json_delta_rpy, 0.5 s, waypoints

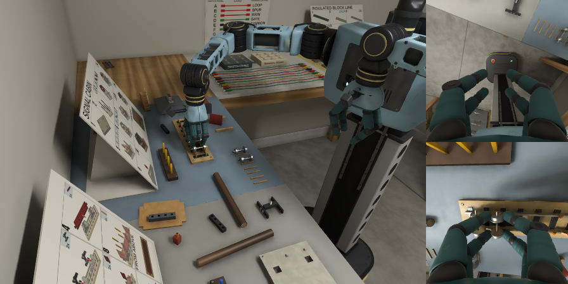R 498 -325 37, 2 8 -100, -31 -95 -9, 17, tips 19 -16 131, 19 17 130, -19 16 130, -19 -16 131. L 317 68 211, -1 0 -100, 0 -100 0, 30, tips 19 23 131, 19 -23 131, -19 -23 131, -19 23 131. Base. Camera 964 313 588, -53 -62 -58, -78 62 4

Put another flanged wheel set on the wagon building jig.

{"right": {"position": {"x": -4.4, "y": 6.6, "z": 24.5}, "grip": 0.22, "thumb": {"thumb_x": 0.0, "thumb_y": -4.0, "thumb_z": 0.0}, "index": {"index_x": 0.0, "index_y": 4.0, "index_z": 0.0}, "middle": {"middle_x": 0.0, "middle_y": 4.0, "middle_z": 0.0}, "ring": {"ring_x": 0.0, "ring_y": -4.0, "ring_z": 0.0}}, "left": {"position": {"x": 0.1, "y": -0.1, "z": 0.0}, "thumb": {"thumb_x": 0.0, "thumb_y": -0.5, "thumb_z": 0.1}, "index": {"index_x": 0.0, "index_y": -0.4, "index_z": 0.1}, "middle": {"middle_x": 0.0, "middle_y": -0.4, "middle_z": 0.1}, "ring": {"ring_x": 0.0, "ring_y": 0.4, "ring_z": 0.1}}, "base": {"forward": -0.1, "left": 0.0, "turn_left": 0.0}}
